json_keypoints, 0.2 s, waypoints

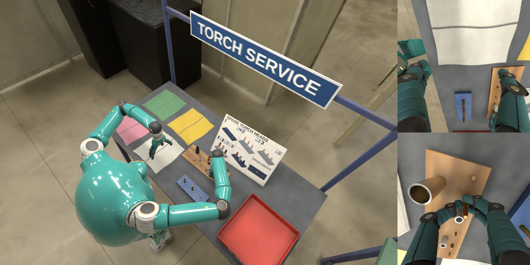R 492 -230 894, 0 0 -100, -94 -33 0, 1, tips 0 -10 145, 12 5 145, -12 11 147. L 341 94 988, -1 -1 -100, 100 -10 -1, 126, tips 0 75 145, 12 -74 147, -12 -74 147. Base. Camera 7 -566 2166, 41 41 -82, 70 -71 0
{"right": {"points": [492.6, -230.1, 1013.5, 502.3, -226.1, 893.5, 482.6, -233.0, 893.5], "thumb": [0.0, -9.9, 144.8], "index": [11.5, 5.1, 145.1], "middle": [-11.5, 11.0, 147.4]}, "left": {"points": [342.6, 95.3, 1108.0, 413.5, 87.3, 987.0, 268.1, 101.5, 989.0], "thumb": [0.0, 75.1, 145.5], "index": [11.5, -74.0, 146.6], "middle": [-11.5, -74.0, 146.6]}, "base": [0.0, 0.0, 0.000]}

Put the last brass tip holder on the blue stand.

{"right": {"points": [493.2, -230.8, 1016.0, 502.6, -227.0, 896.0, 483.7, -233.6, 896.0], "thumb": [0.0, -6.2, 143.5], "index": [11.5, 5.1, 145.0], "middle": [-11.5, 3.4, 144.7]}, "left": {"points": [342.7, 95.3, 1108.2, 413.6, 87.3, 987.2, 268.2, 101.6, 989.2]}, "base": [-0.2, 0.0, 0.000]}
